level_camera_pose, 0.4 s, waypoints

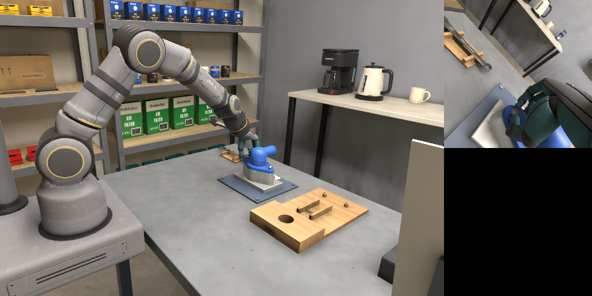R 92 374 936, -1 100 0, 80 0 60, 3, tips 13 28 90, 16 49 92, 6 38 62. Base. Camera 1266, 1 34 94, 100 -2 0
R523594484499600500580500560003t500500500i500500500m500500500 B500500500

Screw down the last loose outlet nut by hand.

R523594484499600500580500560009t502496500i499505500
